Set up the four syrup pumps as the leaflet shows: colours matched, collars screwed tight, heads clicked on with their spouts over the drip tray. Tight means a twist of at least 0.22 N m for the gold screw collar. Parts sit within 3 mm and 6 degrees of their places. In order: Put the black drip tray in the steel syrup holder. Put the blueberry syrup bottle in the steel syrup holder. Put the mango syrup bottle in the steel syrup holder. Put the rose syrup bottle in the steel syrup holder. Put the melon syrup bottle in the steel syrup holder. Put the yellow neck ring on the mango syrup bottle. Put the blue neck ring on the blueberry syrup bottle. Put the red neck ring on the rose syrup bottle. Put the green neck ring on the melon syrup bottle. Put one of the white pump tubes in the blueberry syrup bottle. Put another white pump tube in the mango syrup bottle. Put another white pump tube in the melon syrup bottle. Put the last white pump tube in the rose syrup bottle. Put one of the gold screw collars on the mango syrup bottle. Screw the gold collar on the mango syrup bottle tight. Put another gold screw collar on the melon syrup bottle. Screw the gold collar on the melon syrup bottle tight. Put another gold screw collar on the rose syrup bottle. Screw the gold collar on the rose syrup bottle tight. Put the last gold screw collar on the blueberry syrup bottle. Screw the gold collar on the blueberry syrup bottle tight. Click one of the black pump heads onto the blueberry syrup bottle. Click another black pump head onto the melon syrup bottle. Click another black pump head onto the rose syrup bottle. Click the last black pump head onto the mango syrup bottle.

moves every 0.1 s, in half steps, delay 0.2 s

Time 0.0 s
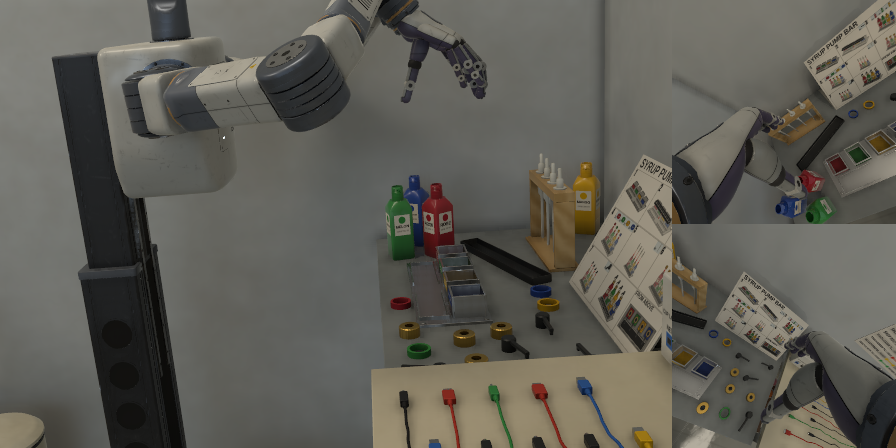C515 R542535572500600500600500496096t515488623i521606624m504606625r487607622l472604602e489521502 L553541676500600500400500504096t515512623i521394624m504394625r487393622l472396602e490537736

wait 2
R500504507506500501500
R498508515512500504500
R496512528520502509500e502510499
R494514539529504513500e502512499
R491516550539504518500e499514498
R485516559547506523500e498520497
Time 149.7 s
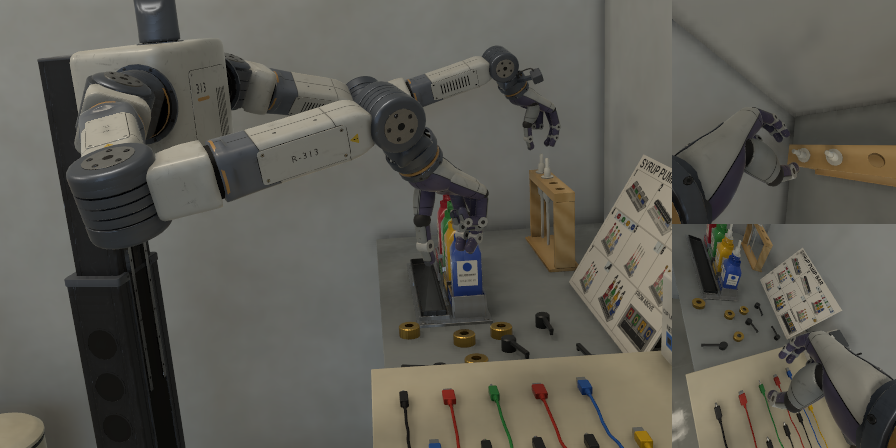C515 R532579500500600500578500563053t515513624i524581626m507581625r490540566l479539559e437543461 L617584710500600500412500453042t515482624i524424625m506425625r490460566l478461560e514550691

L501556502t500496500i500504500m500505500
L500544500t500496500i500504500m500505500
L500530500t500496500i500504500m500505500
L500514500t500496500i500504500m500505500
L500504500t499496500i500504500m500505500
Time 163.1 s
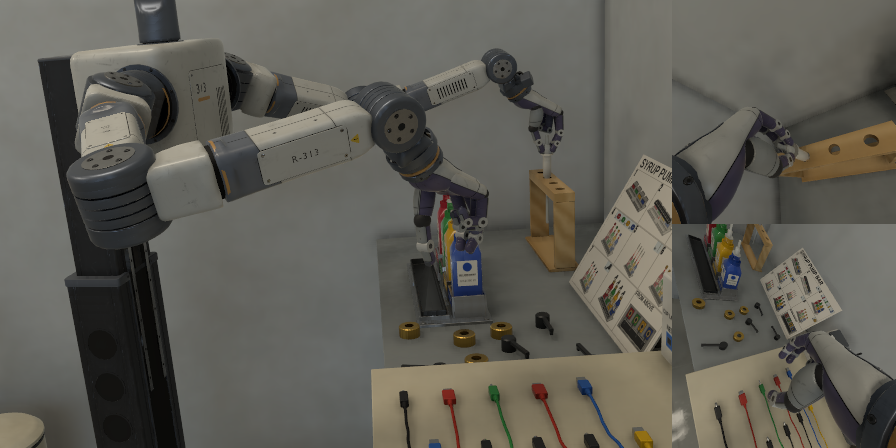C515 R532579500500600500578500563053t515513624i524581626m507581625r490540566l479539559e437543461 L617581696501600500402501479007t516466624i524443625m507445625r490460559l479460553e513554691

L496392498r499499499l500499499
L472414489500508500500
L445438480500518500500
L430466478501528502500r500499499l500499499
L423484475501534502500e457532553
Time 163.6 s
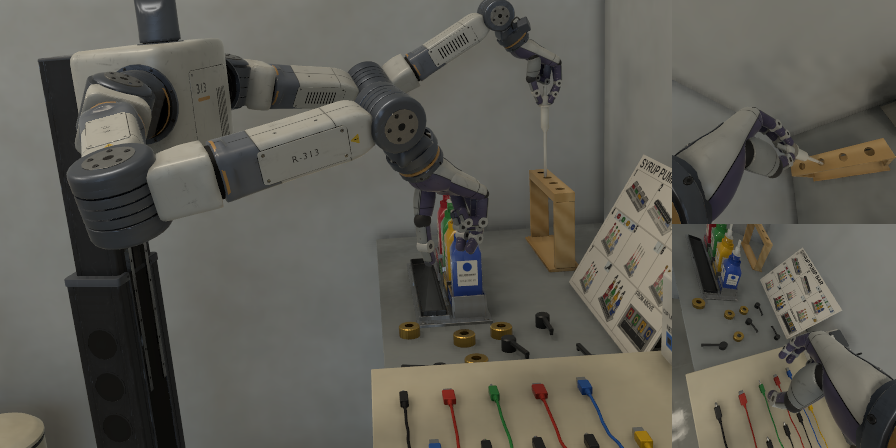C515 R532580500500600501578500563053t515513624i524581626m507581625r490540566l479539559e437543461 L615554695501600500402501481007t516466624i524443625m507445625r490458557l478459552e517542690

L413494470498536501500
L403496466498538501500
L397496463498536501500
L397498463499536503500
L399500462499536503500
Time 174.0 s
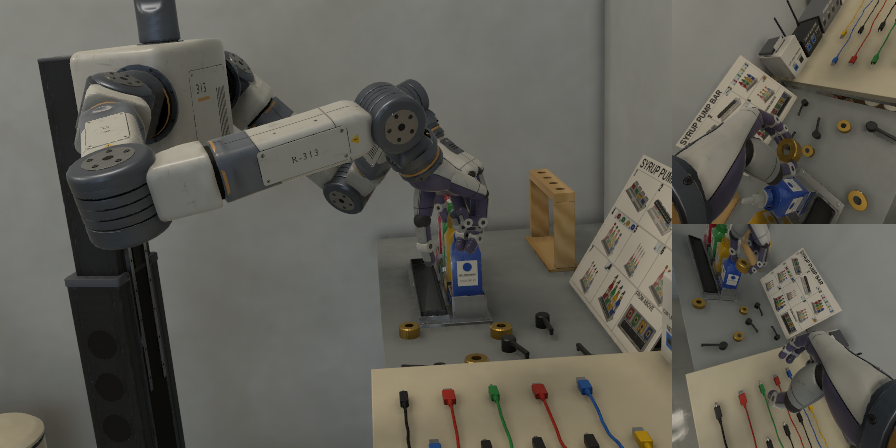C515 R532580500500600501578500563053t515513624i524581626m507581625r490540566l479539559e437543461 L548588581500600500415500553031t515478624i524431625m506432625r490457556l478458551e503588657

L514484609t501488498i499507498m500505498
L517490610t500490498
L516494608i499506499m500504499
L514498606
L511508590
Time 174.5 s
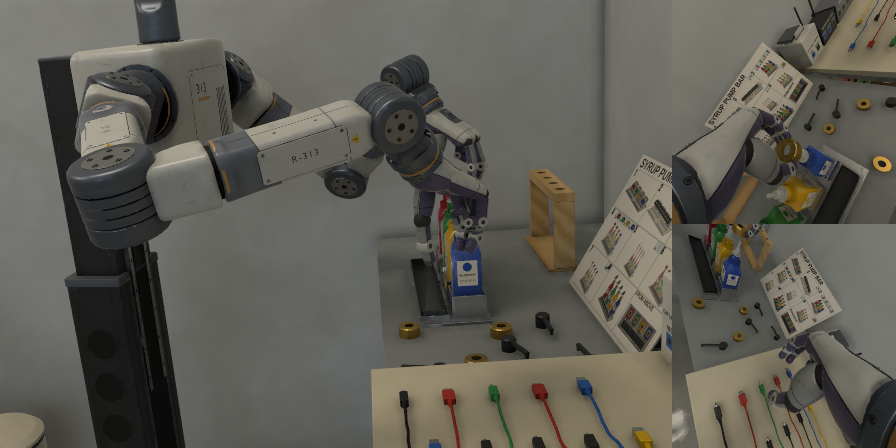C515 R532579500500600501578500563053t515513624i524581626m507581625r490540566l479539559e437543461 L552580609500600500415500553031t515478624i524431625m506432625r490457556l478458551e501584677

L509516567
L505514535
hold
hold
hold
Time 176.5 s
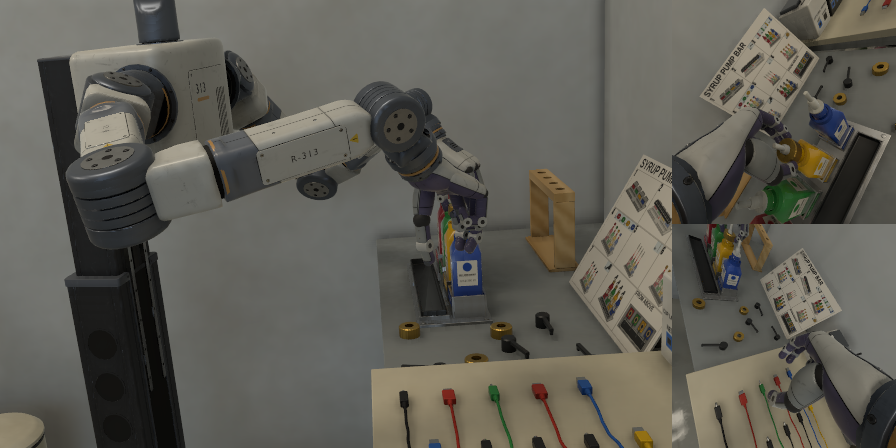C515 R532579500500600500578500563053t515513624i524581626m507581625r490540566l479539559e437543461 L555598629500600500415500553031t515479624i524432625m506433625r490457556l478458551e485589694

L500504500500516500500t503473492i498513496m500511496
L500504500500536500500t503471492i498514496
L500504500501568502500t503471491i498515495m500513495e514480515
L500504500501594502500i498515496
L502504499498608501500
L500504500498610501500e551470480
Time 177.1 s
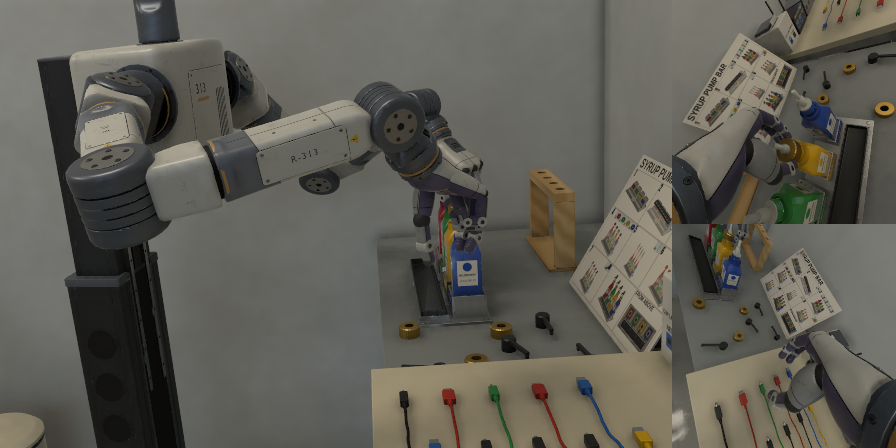C515 R532579500500600500578500563053t515513624i524581626m507581625r490540566l479539559e437543461 L555598629500600501432500573030t515478624i524432625m506433625r490457556l478458551e486586696

L500504500500610500500
L499504498500610500500
L499504498500610500500e568448462
L498504501501610502500e573424473
L498504501501610502500e571408474
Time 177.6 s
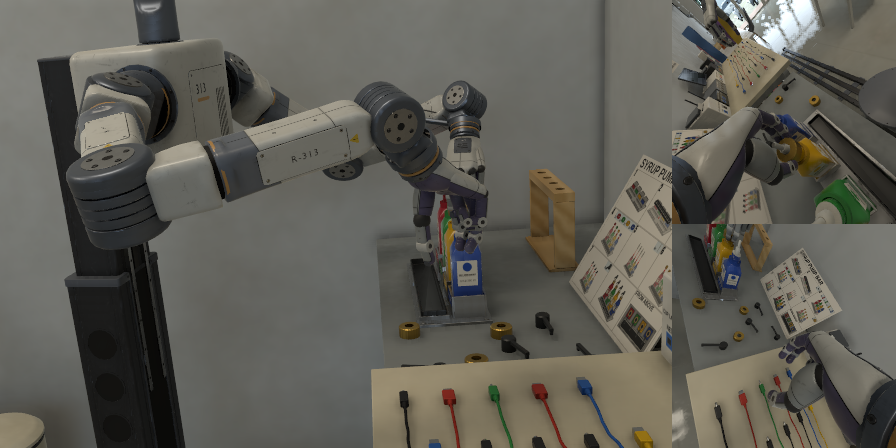C515 R532579500500600500578500563053t515513624i524581626m507581625r490540566l479539559e437544461 L555598628501600500522499597030t515478624i524432625m506433625r490457556l478458551e500578691

L499504503501610502500e566406466
L501504502500610500500e559408459
L501504502500612500500e551412454
L502504503501612502500e541414453
L502504503501610502500e534418456
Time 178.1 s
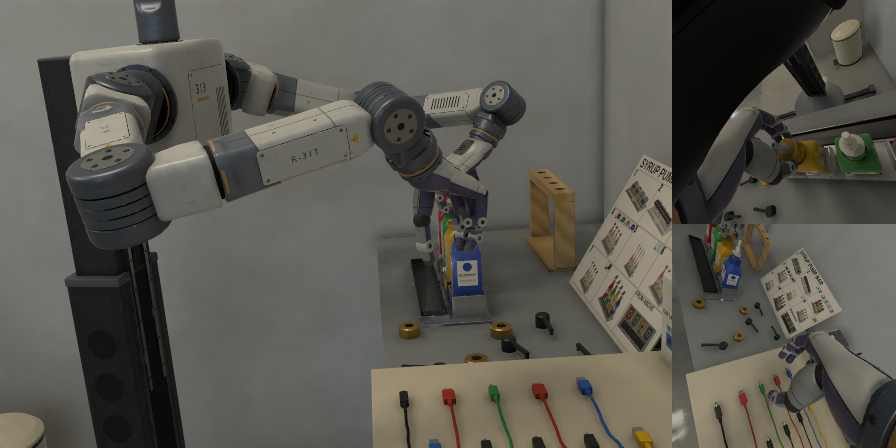C515 R532579500500600500578500563053t515513624i524581626m507581625r490540566l479539559e437543461 L554598628501600500597499526030t516477624i524432625m506433625r490457556l478458551e517556683

L502504503501610502500t501472491i498516495e525422461
L502504503502602499500e517426471
L502504503502568499500
hold
hold
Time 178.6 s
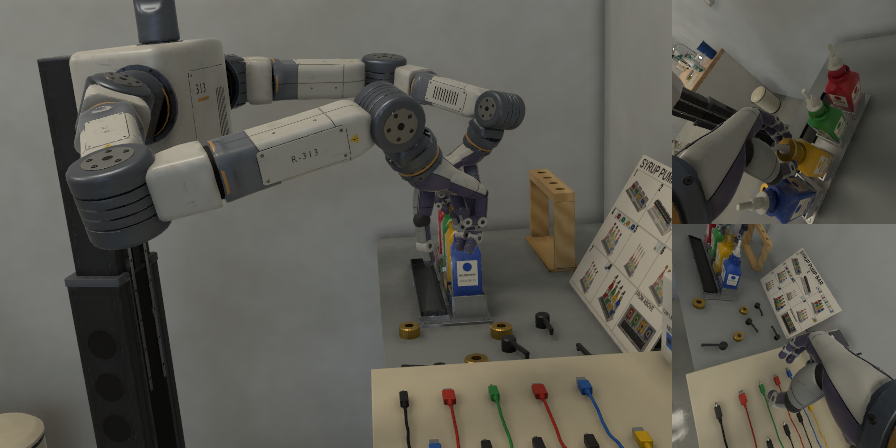C515 R532579500500600501578500563053t515513624i524581626m507581625r490540566l479539559e437543461 L554598629501600500578499437030t515477624i525432625m507433625r490457556l478458551e524535673

hold
L503504501500498500500t501485497i498508498m500506498e503488493
L503504501500488500500t501500500i500500501m500501500e503480493
L503504501500452500500t500502500i500498500m500498500
L503504501500416500500t501504500i500496500m500496500e494508520
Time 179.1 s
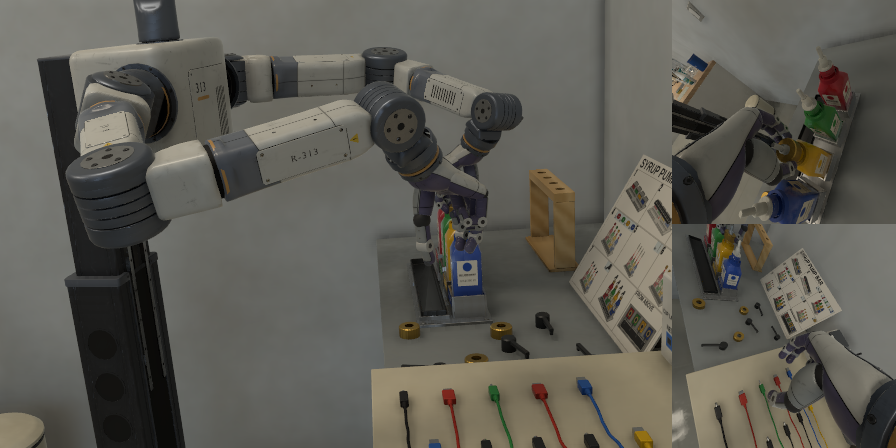C515 R532579500500600501578500563053t515513624i524581626m507581625r490540566l479539559e437543461 L555598629501600500576500435031t514478624i525432625m507432625r490457556l478458551e525532672

L503502501498398501500t501507500i500492500m500491500r500501502l500501501
L503498501498396501500t502506500i499492500m500491500r500503503l500500503e486508546
L500498500500394500500t501503500i499495500m500493500r500502506l500501504
L498498501500394500500t501499500i499499500m500498500r500501504l501503504
L498500501497394499500m500501500l501502505
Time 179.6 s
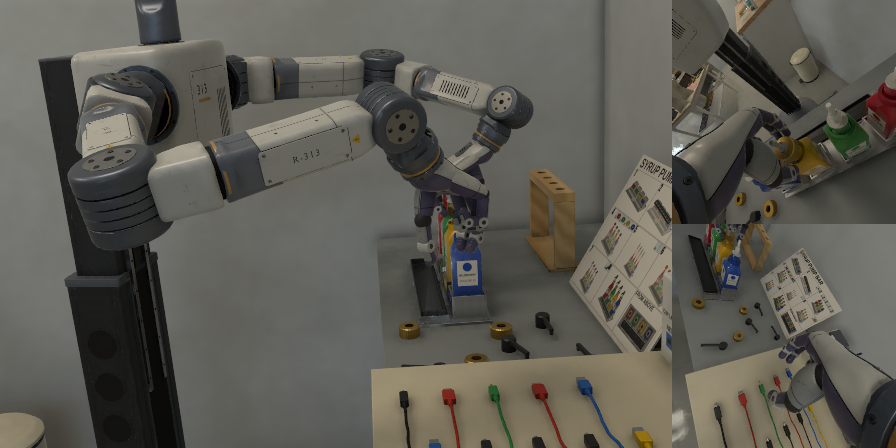C515 R532579500500600501578500563053t515513624i524581626m507581625r490540566l479539559e437544461 L555599629500600501600500506047t515485624i525423626m507422625r490459558l478459553e523533677

L501498502497394499500r500500502
L501498502498394501500r500500502
L500498500500396500500r500500502l500500502e446490580
L497498499499394498500r500500502
L497498499499396498500r500500502
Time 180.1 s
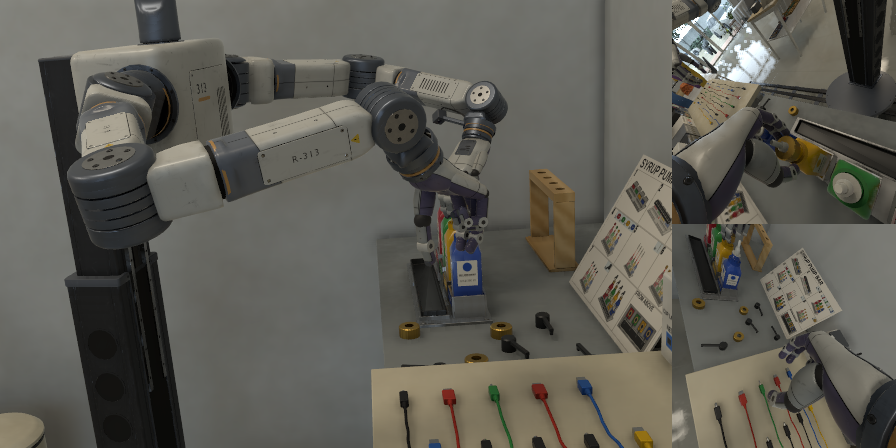C515 R532580500500600501578500563053t515513624i524581626m507581625r490540566l479539559e437543461 L555599629499600501552499585046t515484624i524423626m507422625r490460563l479461558e514536698

L498500501497406499500r500500502e451480557
L500498500496418498500
L499498498499424498500
L499498498500430500500
L499498498500434500500e491480508
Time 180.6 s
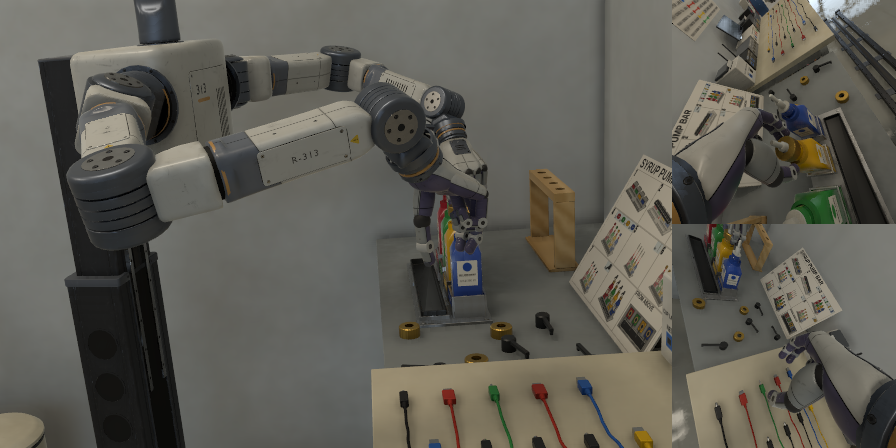C515 R532580500500600501578500563053t515513624i524581626m507581625r490540566l479539559e437544461 L555599629500600501477499597046t515484624i524423626m507422625r490460566l478461560e501531713

L499500498500434500500
L499500498500432500500
L500502500500426500500
L503500501499420498500e521506480
L502500499499410498500
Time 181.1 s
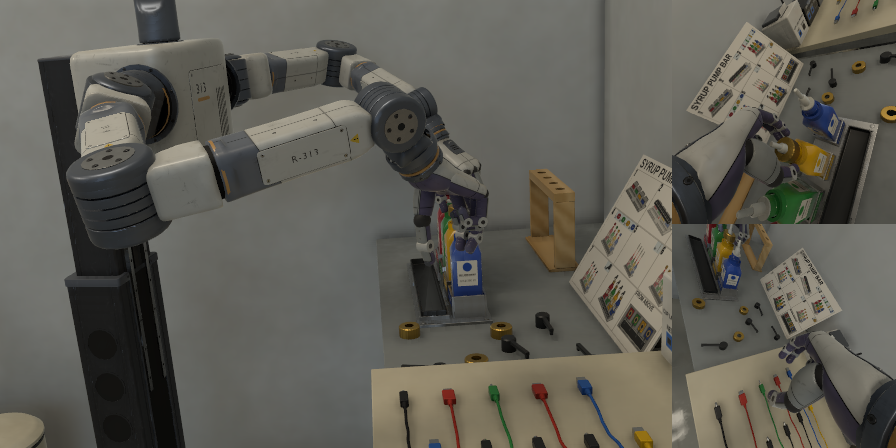C515 R532579500500600500578500563053t515513624i524581626m507581625r490540566l479539559e437543461 L554599629499600500421499561046t515484624i524423626m507422625r490460566l478461560e499528715

L502498499502400499500
L502500499503394501500
L502500499503394501500e561510424
L500500500500394500500
L500500500502408499500e547512424
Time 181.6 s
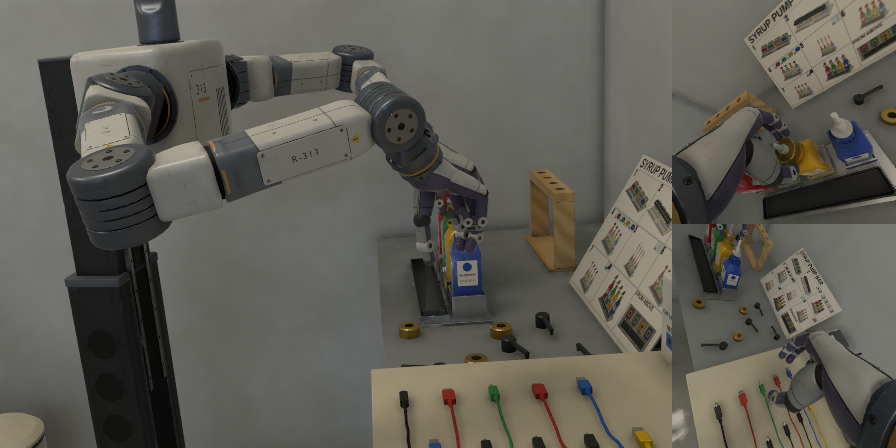C515 R532579500500600500578500563053t515513624i524581626m507581625r490540566l479539559e437544461 L555599629500600499402500480046t515484624i524423626m507422625r490460566l478461560e508531705

L498502501503444501500
L500500500
hold
hold
L500500500501500502500
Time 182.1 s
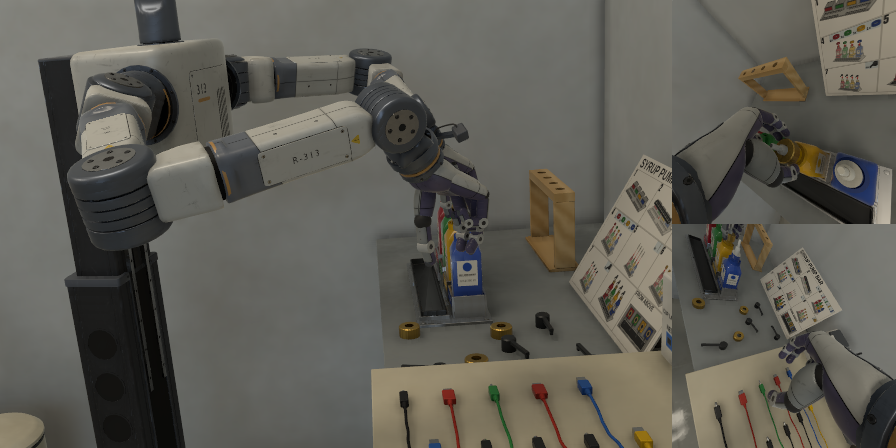C515 R532580500500600501578500563053t515513624i524581626m507581625r490540566l479539559e437544461 L555599629501600500425500433046t515484624i524423626m507422625r490460566l478461560e517533692

Lt500498500i500503500m500503500
L500500500500502500500t500488500i500512500m500512500
L498500501500506500500
L498500501500536500500t500495499i500503499m500502499
L500502500500574500500t501487497i499503498m499504497r500500498l501500498
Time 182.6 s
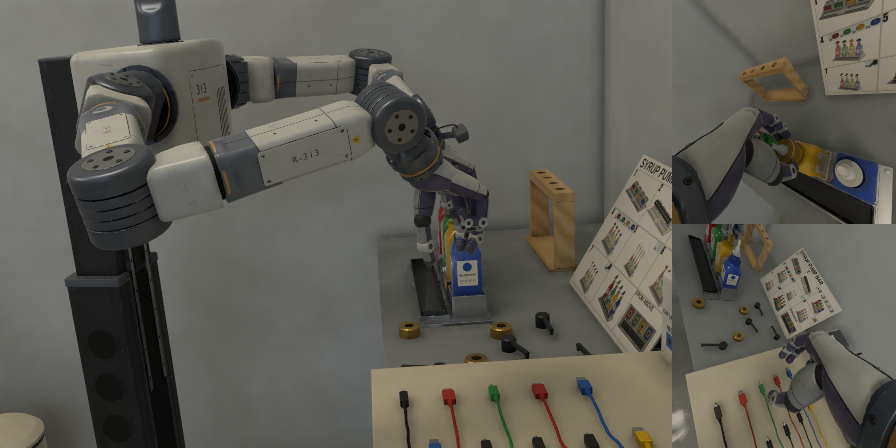C515 R532580500500600501578500563053t515513624i524581626m507581625r490540566l479539559e437544461 L555599629500600500425500434034t515479624i524430626m507429626r490460566l478461560e517533691

L501502502498598501500t501477493i498509497m499509496r500500497e451482576
L499500503498606501500t501474492i498512497m499512496l501500497
L499500503500606500500t501474492i499513497m500513496r500500497l501500497
L500500500499606498500i499514497m500514496r500500497
Re500498500 L501500502497598499500t500474492l500500498e456480544
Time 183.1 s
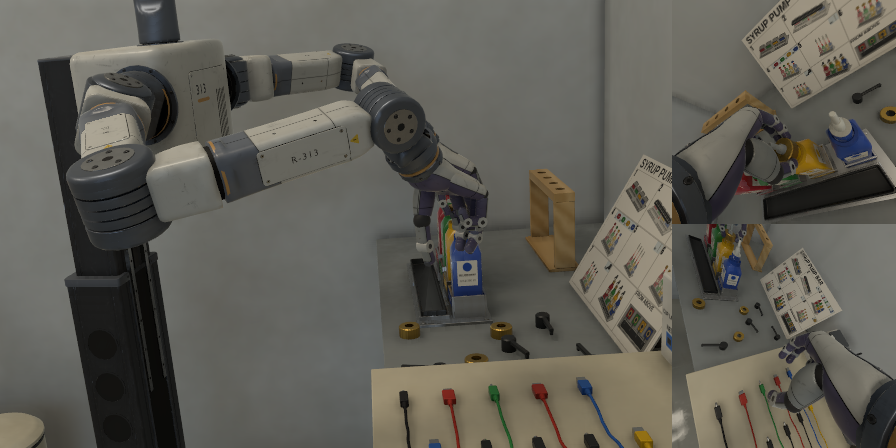C515 R532579500500600501578500563053t515513624i524581626m507581625r490540566l479539559e437544461 L555599629499600500400499500030t516476624i523431625m506430625r490460563l479461557e509530705

L501500502498584501500m500513496r500500497l500500498
L501500502500576500500
L503500501497570499500t500473491i498512496r500499497l500499498e493484504
L504500502497566499500
L504500502500564500500
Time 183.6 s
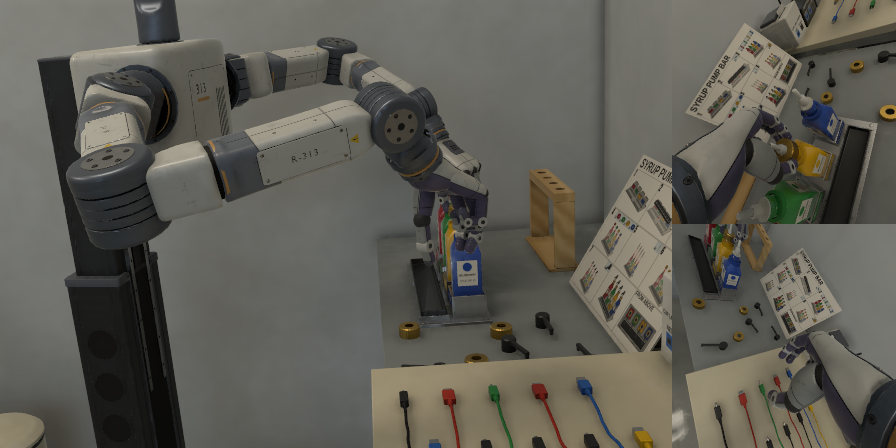C515 R532579500500600501578500563053t515513624i524581626m507581625r490540566l479539559e437543461 L554599629499600501430499572030t516476624i524432625m506430625r490460559l479461554e499527715

L503500501500566500500i498512497r499499498l500499498
L503500501498570501500e519516481
L502500499498574501500
L502500499498586501500r500498499l500499499
L502500499498596501500e547518447
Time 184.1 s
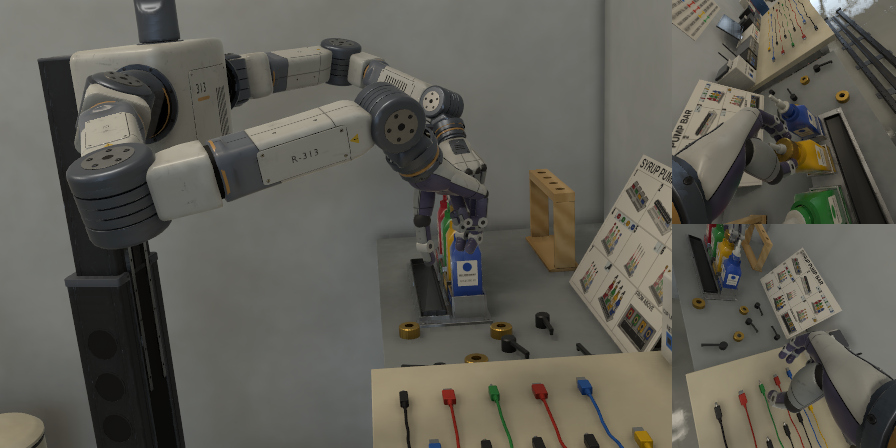C515 R532580500500600500578500563053t515513624i524581626m507581625r490540566l479539559e437543461 L555599629500600501484499599030t516476624i524432625m506430625r490459556l478459551e502527713

L501500497500602500500
L501500497500606500500
L501500497501608502500e557504410
L501500497501606502500
L501500497501606502500
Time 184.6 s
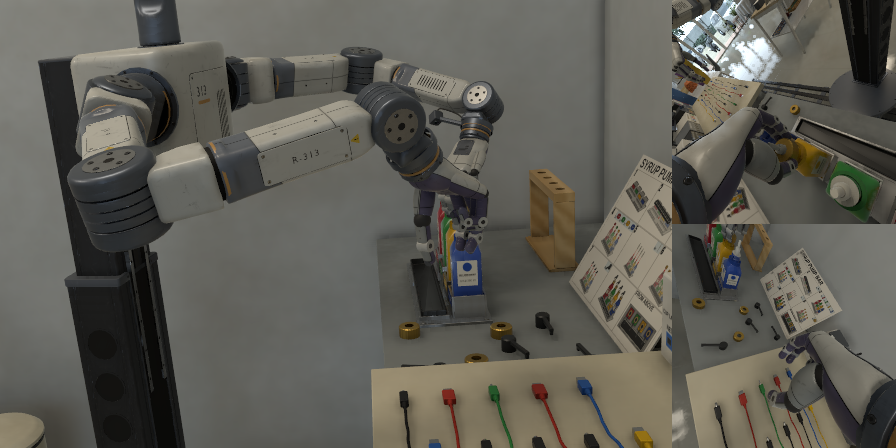C515 R532579500500600500578500563053t515513624i524581626m507581625r490540566l479539559e438544461 L555599629501600500558500581030t516476624i524432625m506430625r490457555l478458550e513532699

L501500497501606502500e534496418
L501500497502606499500
L501500497502606499500
L501500497503606501500e513484449
L501500497503606501500
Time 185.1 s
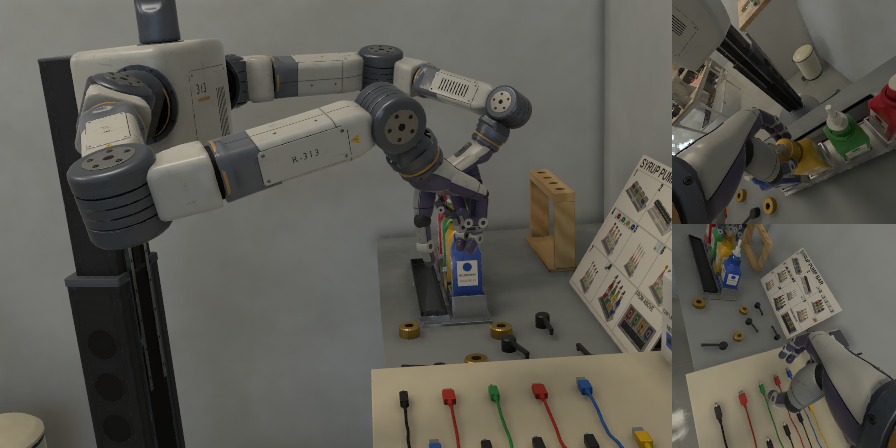C515 R532580500500600500578500563053t515513624i524581626m507581625r490540566l479539559e437544461 L555599629501600499600499491030t516476624i524432625m506430625r490457555l478458550e523531678

L499500498502578499500
L499500498500534500500
hold
Lt499479494i499510497m500511496
Lt498484496i499507498m500508497
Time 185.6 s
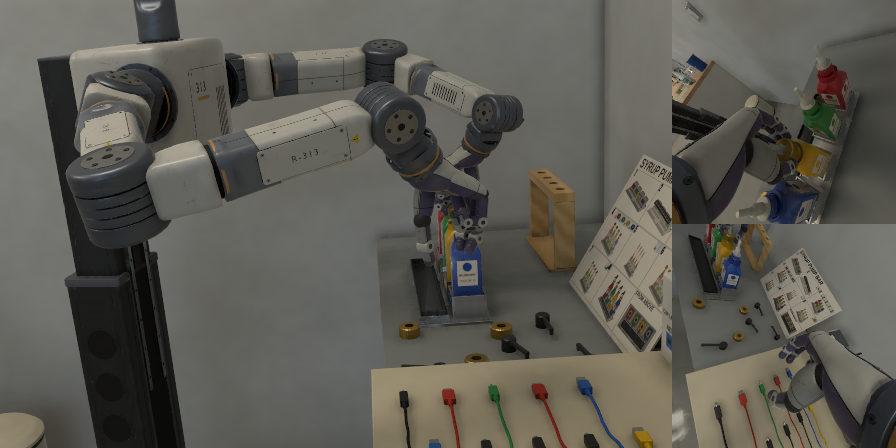C515 R532580500500600501578500563053t515513624i524581626m507581625r490540566l479539559e437543461 L555599629500600500575500434030t516476624i524432625m506430625r490457555l478458550e525529671

Lt499493499i500503500m500504499
L499500498500494500500t501500500i500499500m499500500
L499500498500464500500t501502500i500497500m500498500
L500500500500426500500t501504500i500495500m500496500e496510517
L501500502500402500500t500507500i499492500m500493500r500501502l500501501
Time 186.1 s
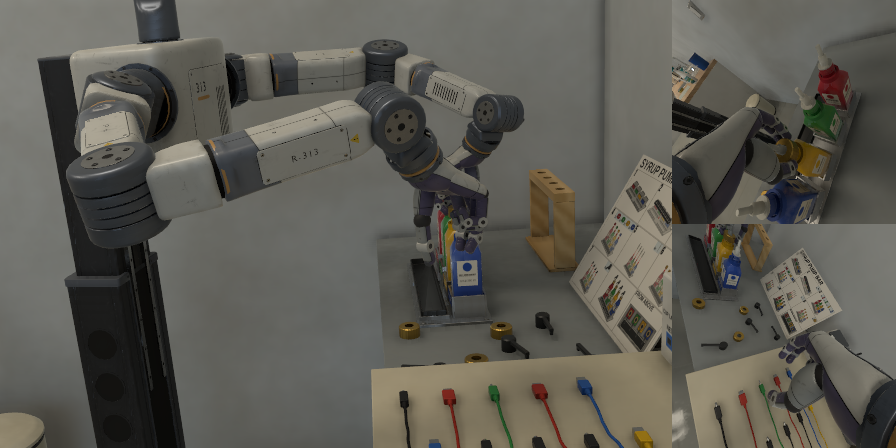C515 R532579500500600501578500563053t515513624i524581626m507581625r490540566l479539559e437543461 L555599629500600500578500437033t515478624i524431625m506429625r490457555l478458550e525529670

L501500502500396500500t500506500i499493500r500502506l501502505e486512546
L500500500500396500500t500503500m500497500r500502504l500502504
L500500500500396500500i500499500r500503505l501501506e476504567
L498500501499396498500i500501500m500501500r500502504
L499500503499396498500l501501504
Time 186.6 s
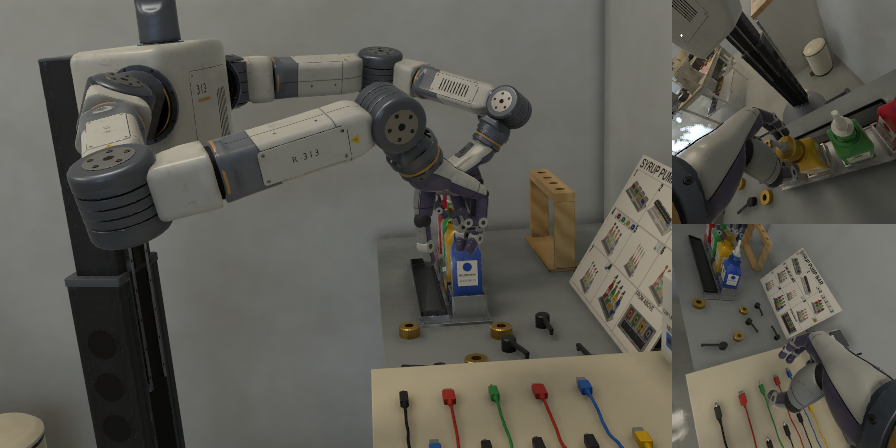C515 R532580500500600501578500563053t515513624i524581626m507581625r490540566l479539559e437544461 L555599629500600501598500520047t515484624i523421625m506422625r490459560l478460555e523532679

L499500503497396499500r500500502l500500502e454496585
L498500501497396499500r500500502
L498500501499394498500r500499501l500500501
L498500501499396498500r500499501e446482572
L499498498499406498500r500499501
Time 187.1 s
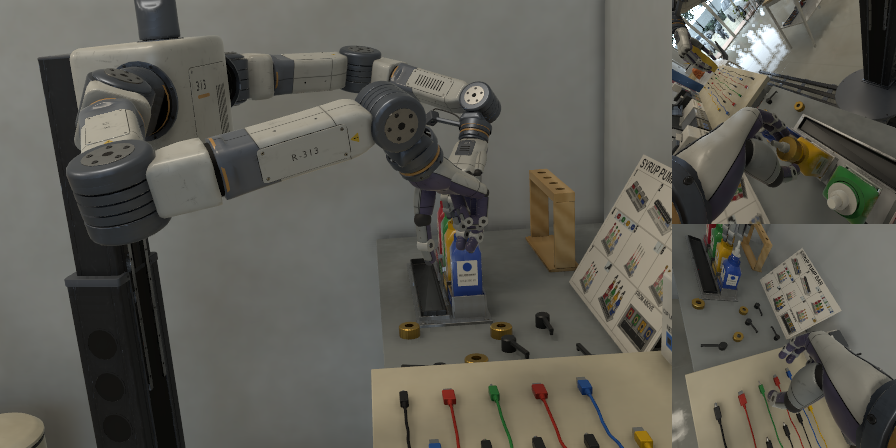C515 R532579500500600501578500563053t515513624i524581626m507581625r490540566l479539559e437543461 L555599629500600501540499592046t516484624i523422625m506423625r490461565l478461559e512531700

L499498498499418498500e464468537
L499500498499426498500
L498500501499430498500
L497500499498436501500
L497500499498440501500e493498507
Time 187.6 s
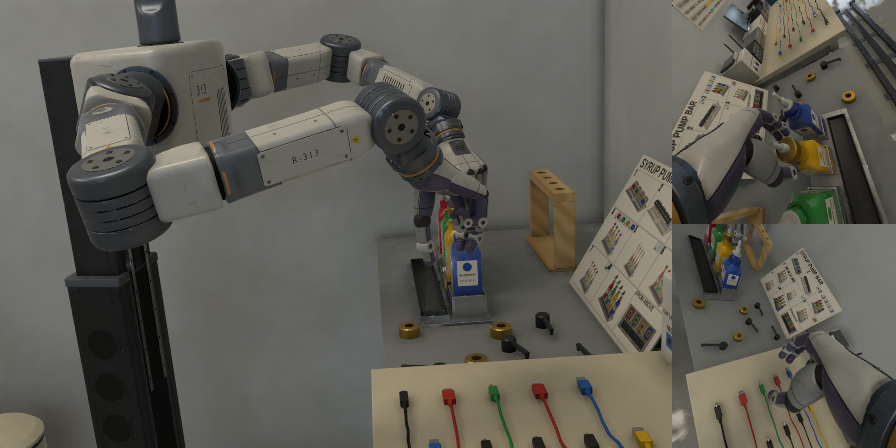C515 R532580500500600501578500563053t515513624i524581626m507581625r490540566l479539559e437544461 L555599629500600501463499593046t516484624i523422625m506423625r490460566l478461560e502525713

L499502498500436500500
L500500500502432499500
L502500499500430500500
L502498499500418500500
L502500499500406500500e538514462
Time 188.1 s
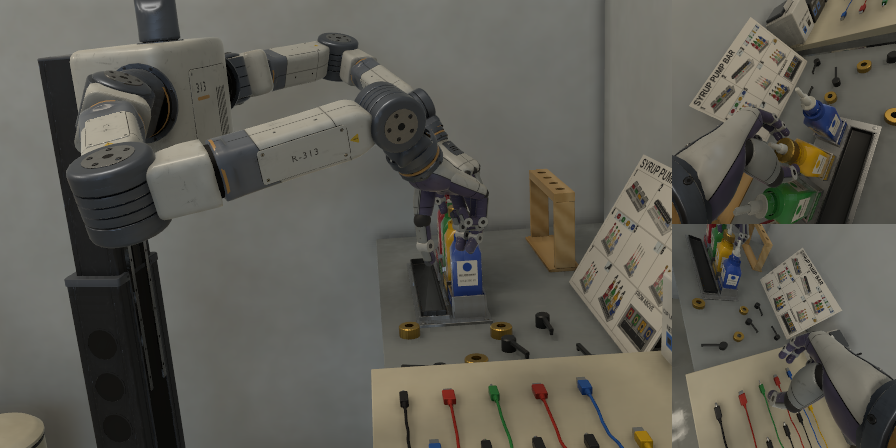C515 R532579500500600500578500563053t515513624i524581626m507581625r490540566l479539559e437543461 L554599629499600500418499558046t516484624i523422625m506423625r490460566l478461560e500524714

L502500499502398499500
L502500499502396499500e561506424
L502500499502394499500
L502500499502394499500
L500502500503416501500e542510431
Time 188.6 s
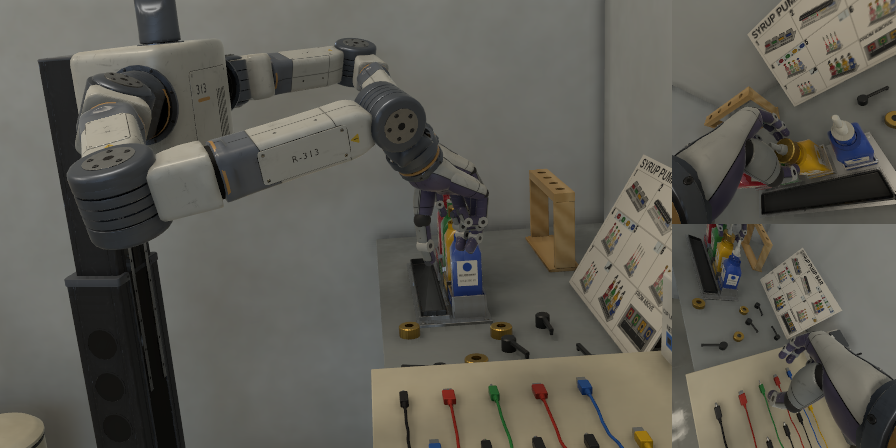C515 R532579500500600500578500563053t515513624i524581626m507581625r490540566l479539559e437544461 L555599629500600499403500475046t516484624i523422625m506423625r490460566l478461560e510527703

L498502501502458503500
L498500501
hold
hold
L500500500500504500500t499488500i500512500m500512500
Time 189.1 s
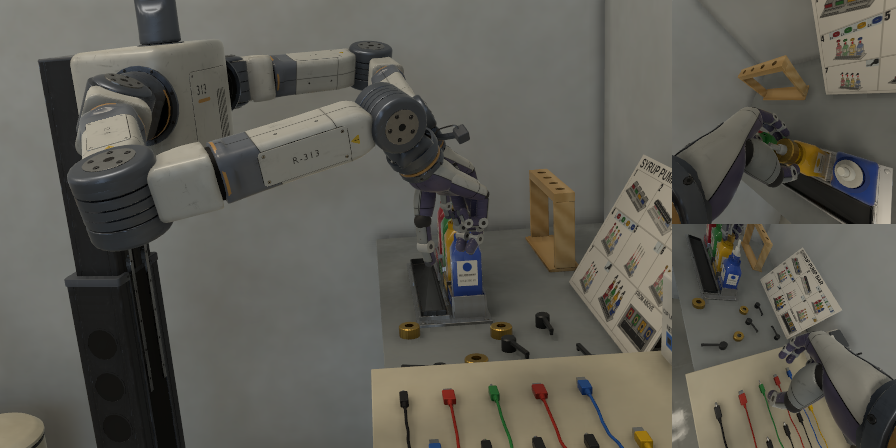C515 R532580500500600501578500563053t515513624i524581626m507581625r490540566l479539559e437544461 L555599629500600500426500433046t516484624i523422625m506423625r490460566l478461560e518529690

L502500499500514500500
L500502500500548500500t500499500i500502500m500501500
L500502500500582500500t501492498i500500499m500502498r500500499l501500499
L498500501500600500500t502481495i499505498m500507496r500500497l501500497e449486577
L499500503500604500500t502472491i499512497m500513495
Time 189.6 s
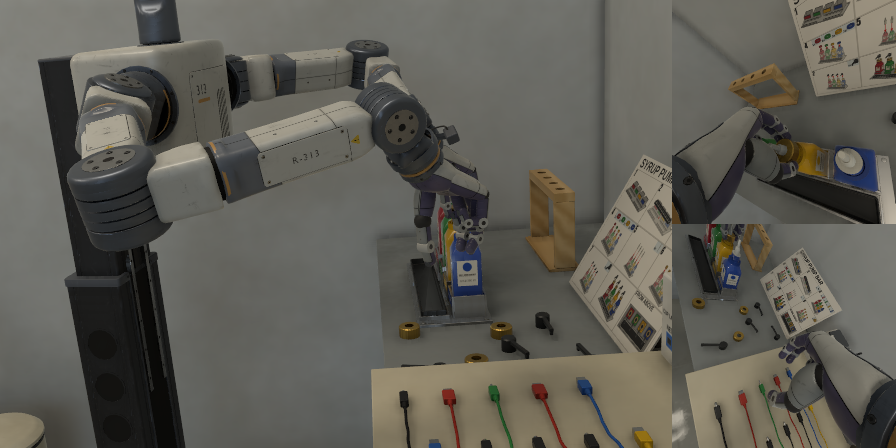C515 R532580500500600501578500563053t515513624i524581626m507581625r490540566l479539559e437544461 L555599629499600500412499452035t515479625i524430626m506428626r490460566l478461560e516529694

L501500502497606499500t500475492r500500497
L500500500497604499500t500475492i499513497m499515495r500500497l501500497e446486557
L501500502497590499500
L501500502499576498500r500500497e480476517
L501500502498568501500t499474492r500500497l500500498
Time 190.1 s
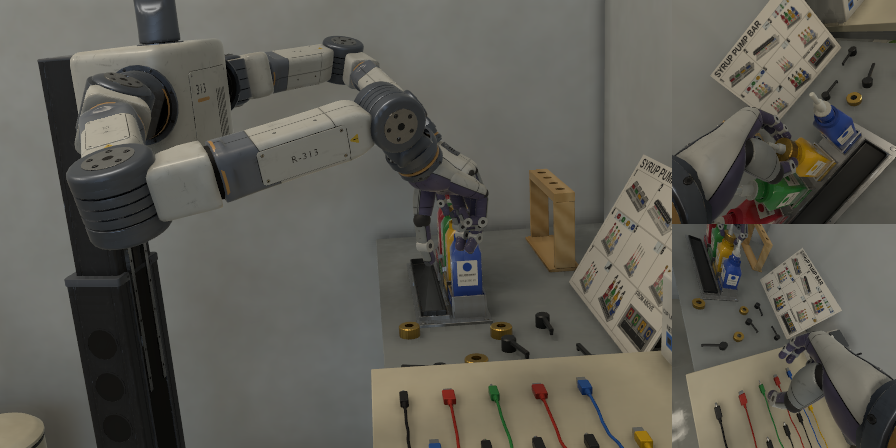C515 R532579500500600501578500563053t515513624i524581626m507581625r490540566l479539559e437544461 L554600629499600501409499542029t517475624i524431625m506429625r490460561l479461556e503526711

L503500501498564501500
L504500502497560499500
L503500501500560500500i498511497r500499498l500499498
L503500501500564500500e513508487
L502500499498568501500
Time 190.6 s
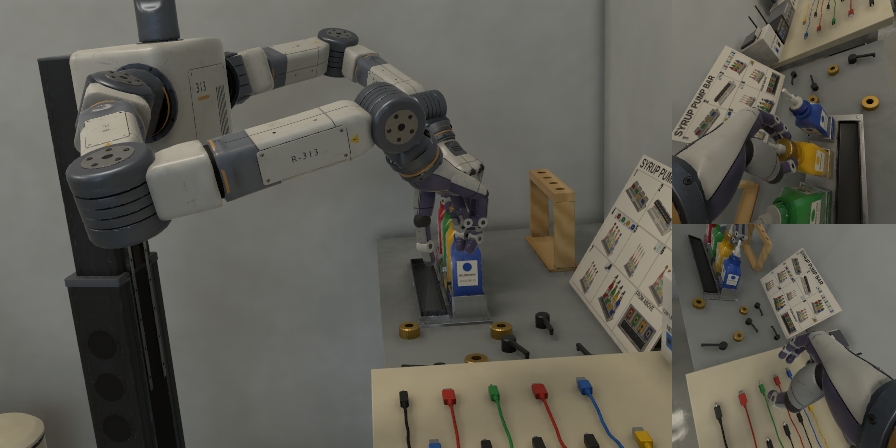C515 R532580500500600501578500563053t515513624i524581626m507581625r490540566l479539559e437543461 L555600629500600501449499586029t517475624i524432625m505429625r491460558l479461553e500522714

L502498499498572501500r499499499l500499499
L502500499498582501500
L502500499498596501500e548524449
L501500497498604501500t498474492r500498499l500499500
L501500494501608502500
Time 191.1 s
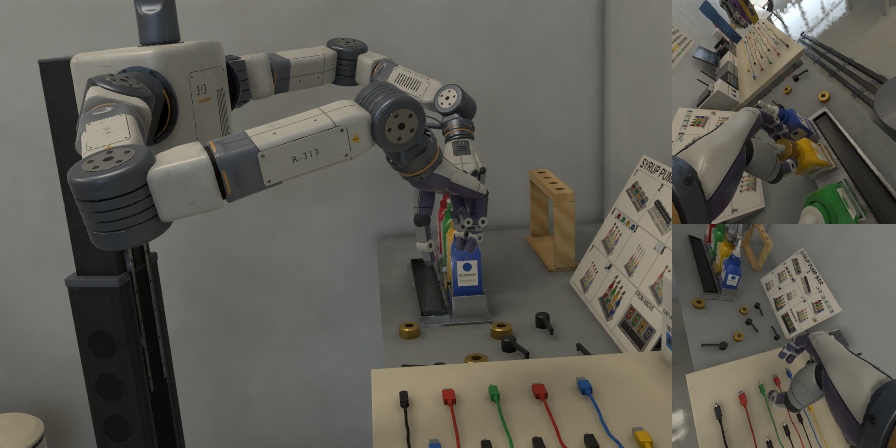C515 R532579501500600500578500563053t515513624i524581626m507581625r490540566l479539559e437544461 L555600629500600500513499599029t517475624i523432625m505429625r490459556l478459551e505527709

L500500496501608502500e557508410
L501500497501606502500
L500500500501606502500
L499500498501606502500e535500417
L501500497503606501500
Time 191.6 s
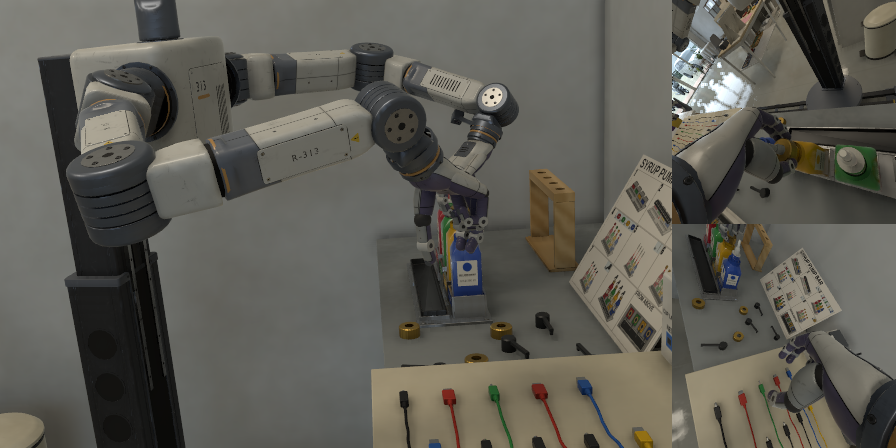C515 R532579500500600500578500563053t515513624i524581626m507581625r490540566l479539559e437543461 L555600629501600500588500547029t515475624i523432625m505429625r490457556l478458551e518530690

L501500497503606501500e519488436
L499500498503604501500
L499500498503606501500e509482461
L499500498503580501500
L499498498501538502500
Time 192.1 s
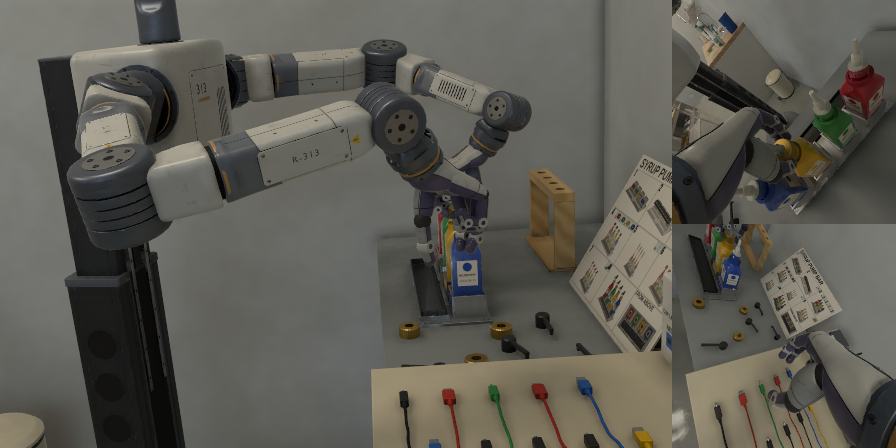C515 R532580500500600500578500563053t515513624i524581626m507581625r490540566l479539559e437544461 L555600629500600500590499456029t515475624i523432625m505429625r490457556l478458551e525529673

L499500498500510500500t499479493i499509497m501513496
Lt499481495i499508498m501511497
Lt498484495i499507498m501510497
L500500500500498500500t499492498i499503499m500505498
L500500500500494500500t501500500i499500500m499500500
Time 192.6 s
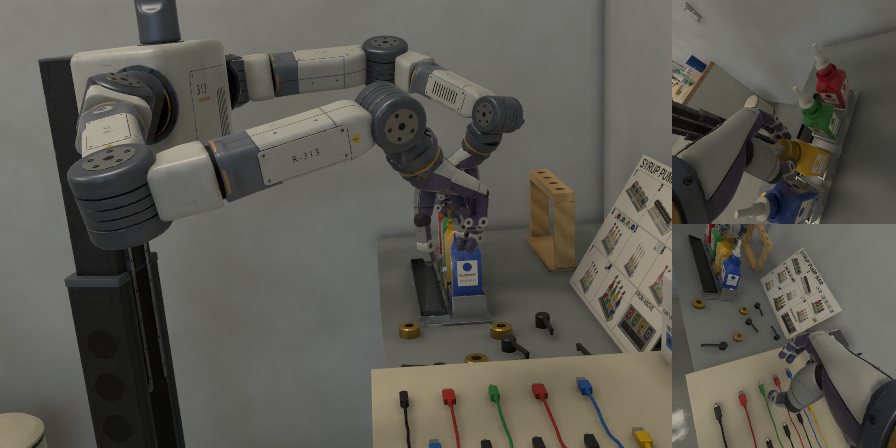C515 R532579501500600500578500563053t515513624i524581626m507581625r490540566l479539559e437544461 L555600629500600500574500433030t515475624i524432625m506429625r490457556l478458551e525527670

L500500500500468500500t501502500i500498500m499498500
L500500500500430500500t501504500i500496500m499496500e498508513
L500500500500404500500t500507500i500492500m500493500r500502502l500501502
L500498500500394500500i500492500m501495500r500501504l501502503
L498500501500394500500t500504500i500493500m501498500r500503505l501502505e484510557
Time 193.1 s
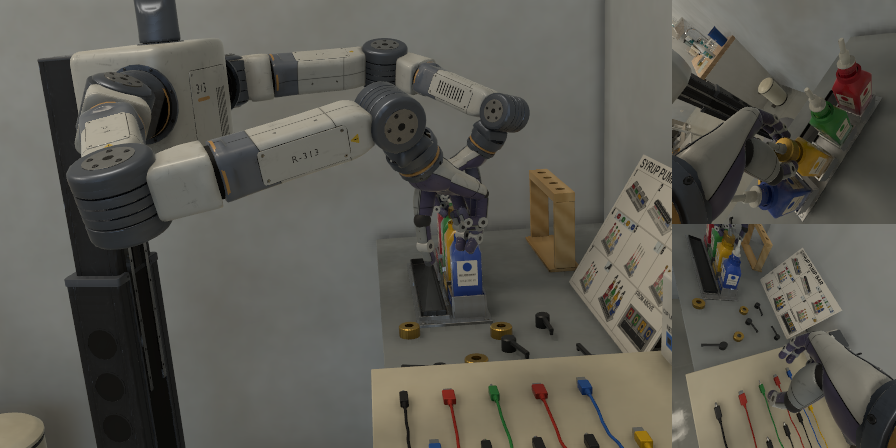C515 R532579500500600501578500563053t515513624i524581626m507581625r490540566l479539559e437543461 L555600629500600500592500462037t515479624i524428625m505426625r490457556l478458551e525528671

L501500502500396500500t500501500i500498501r500501506l500501503
L501500502498396501500i500501501e467502579
L498500501497396499500r500500504l500500502
L498498501499396498500e453492588
L498498501499396498500r500500502
